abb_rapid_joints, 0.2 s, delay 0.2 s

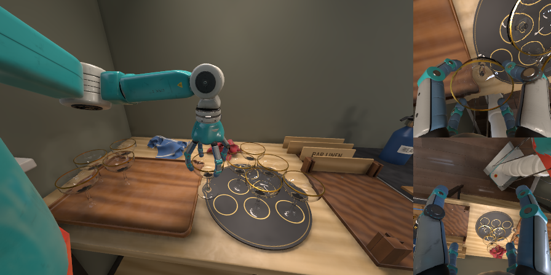R joints 96 58 -56 123 116 -101 0, 318 -162 439, 0 0 -100, 0 100 0, 126, tips 0 -73 123, 72 0 123, 0 72 123, -72 0 123. L joints 39 55 -46 115 -114 96 34, 389 276 150, 0 0 -100, 92 -40 0, 84, tips 0 49 123, 49 0 123, 0 -49 124, -49 0 124. Torso joints 573. Head 42 25. Camera 145 62 380, 67 61 -42, 67 -74 0
T_ROB_R: MoveAbsJ [95.7,58.0,-56.0,122.7,116.1,-101.2,0.0], vmax, fine, tool0;
T_ROB_R: g_MoveTo 126.1;
T_ROB_R: Set_thumb [0.0,-72.6,123.2];
T_ROB_R: Set_index [72.4,0.0,123.3];
T_ROB_R: Set_middle [0.0,72.4,123.3];
T_ROB_R: Set_ring [-72.4,0.0,123.3];
T_ROB_L: MoveAbsJ [39.1,55.3,-46.0,115.3,-113.9,95.6,34.3], vmax, fine, tool0;
T_ROB_L: g_MoveTo 84.1;
T_ROB_L: Set_thumb [0.0,48.9,123.4];
T_ROB_L: Set_index [48.8,0.0,123.4];
T_ROB_L: Set_middle [0.0,-48.6,123.6];
T_ROB_L: Set_ring [-48.6,0.0,123.7];
Set_torso [572.6];
Set_head [41.9,25.0];

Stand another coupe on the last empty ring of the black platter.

T_ROB_R: MoveAbsJ [95.7,58.0,-56.0,122.7,116.1,-101.2,0.1], vmax, fine, tool0;
T_ROB_R: Set_ring [-72.3,0.0,123.3];
T_ROB_L: MoveAbsJ [42.5,47.1,-50.1,111.7,-117.4,97.0,38.2], vmax, fine, tool0;
T_ROB_L: g_MoveTo 69.1;
T_ROB_L: Set_thumb [0.0,42.5,122.5];
T_ROB_L: Set_index [38.3,0.0,122.6];
T_ROB_L: Set_middle [0.0,-38.1,122.5];
T_ROB_L: Set_ring [-38.7,0.0,122.7];
